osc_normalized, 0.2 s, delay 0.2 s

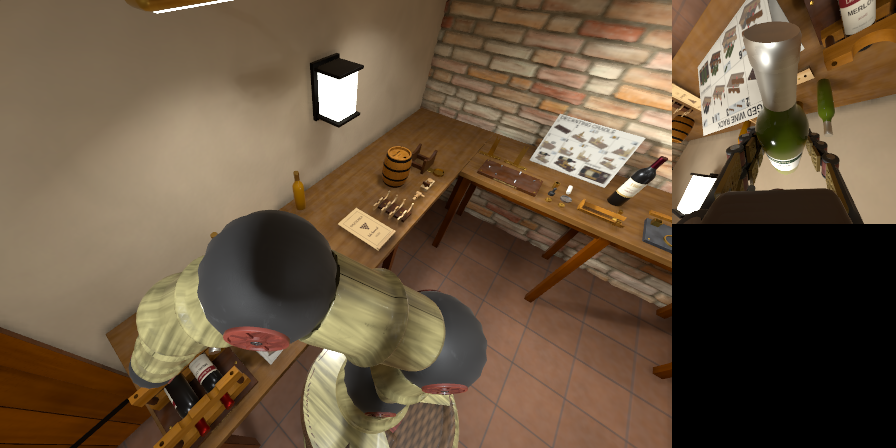R 493 123 1152, 54 -47 -70, 52 84 -15, 57. Base. Camera 26 136 1862, 42 -50 -76, -76 -65 0

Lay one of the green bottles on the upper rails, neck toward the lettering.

[-0.047, 0.280, -0.134, 0.069, 0.012, 0.270, 0.28, 0.000, 0.000, 0.000]
